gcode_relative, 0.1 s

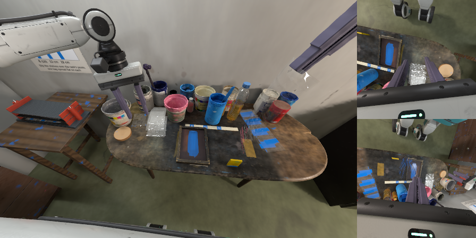R 429 -226 493, 0 39 -92, 0 92 39, 2. L 456 192 287, -10 -15 -98, -34 93 -10, 51. Base. Head 6 47. Camera 149 8 600, 68 7 -73, 10 -100 0

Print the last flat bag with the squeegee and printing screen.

T1 G91 G1 X0.0 Y0.0 Z0.0 A0.0 B0.0 C0.0 S0.0
T2 G91 G1 X-2.8 Y-10.1 Z-8.8 A-1.3 B1.4 C3.2 S51.1
